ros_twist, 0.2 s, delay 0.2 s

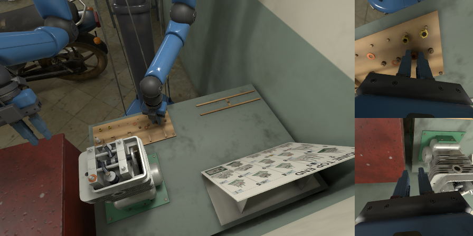R 527 -258 275, 39 16 -91, -39 92 0, 23. L 359 49 19, 0 0 -100, 32 95 0, 17. Base. Camera 803 72 714, -54 9 -84, 15 99 1

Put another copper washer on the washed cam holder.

right_twist: {linear: {x: 0.000, y: 0.000, z: 0.000}, angular: {x: 0.00, y: 0.00, z: 0.00}}
right_gripper: {position: 0.023}
left_twist: {linear: {x: 0.007, y: 0.001, z: 0.078}, angular: {x: 0.00, y: 0.00, z: 0.00}}
left_gripper: {position: 0.000}
cmd_vel: {linear: {x: 0.000, y: 0.000}, angular: {z: 0.00}}
